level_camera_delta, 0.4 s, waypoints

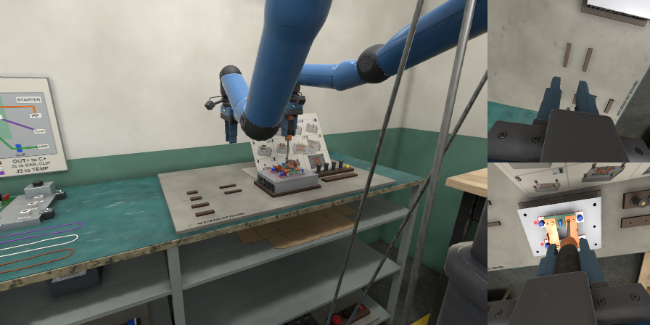R 179 157 951, 0 100 0, 89 0 45, 30. L -49 169 892, -2 100 7, 43 7 -90, 24. Base. Camera 386, 0 28 96, 100 1 0

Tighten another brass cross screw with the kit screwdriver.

R500502500500608500490 L500500501 B500500500
